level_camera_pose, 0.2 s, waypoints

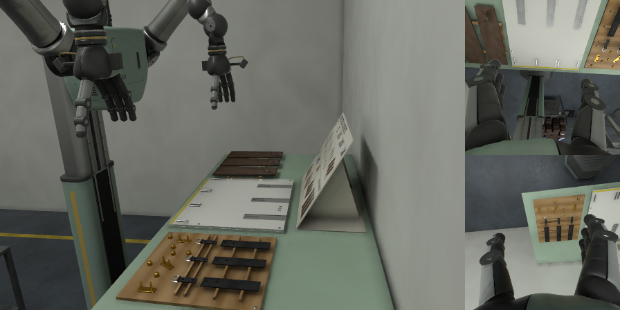R -271 124 741, 0 100 0, 25 0 97, 126, tips 0 -75 145, 23 74 147, 0 74 147, -23 74 147. L -49 162 1215, 0 100 0, -25 0 -97, 126, tips 0 76 145, 23 -74 147, 0 -74 147, -23 -74 147. Base. Camera 505, -2 28 96, 100 6 0
R432531435500600500525500597126t500500500i500500500m500500500r500500500 L488540554500600500475500403126t500500500i500500500m500500500r500500500 B500500500

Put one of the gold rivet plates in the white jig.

B532461509
